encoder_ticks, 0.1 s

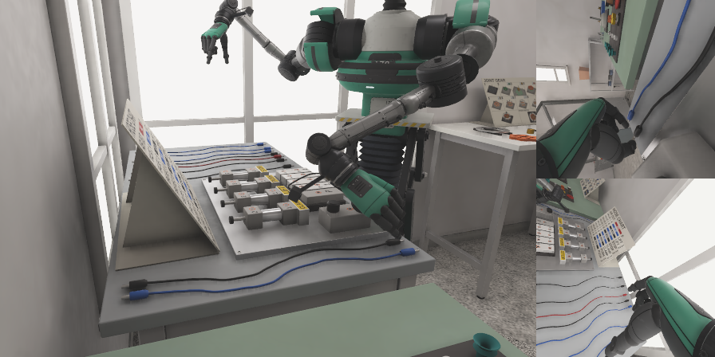R joints 117 146 -66 108 105 -103 -34, 61 -594 360, 0 0 -100, 100 0 0, 72, tips 15 -12 123, 15 105 124, 6 44 75, -10 40 66, -21 39 60. L joints 72 -5 -106 40 -130 107 -99, 501 120 35, -47 49 -74, -72 -70 -1, 14, tips 15 -26 124, 15 -67 126, 6 -43 74, -10 -40 66, -22 -39 60. Torso joints 351. Base. Camera 1212 204 365, -85 -43 -31, -46 89 0
3374,3709,1301,3276,3248,876,1660,72,15,-12,123,15,105,124,6,44,75,-10,40,66,-21,39,60,2870,1987,847,2504,568,3264,920,14,15,-26,124,15,-67,126,6,-43,74,-10,-40,66,-22,-39,60,351,0,0,2048

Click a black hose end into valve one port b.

3375,3710,1300,3277,3247,877,1659,72,15,-12,123,15,106,124,6,44,75,-10,40,66,-21,39,60,2832,1956,871,2433,519,3235,898,14,15,-26,124,15,-67,126,6,-43,73,-10,-40,66,-21,-39,59,352,0,0,2048
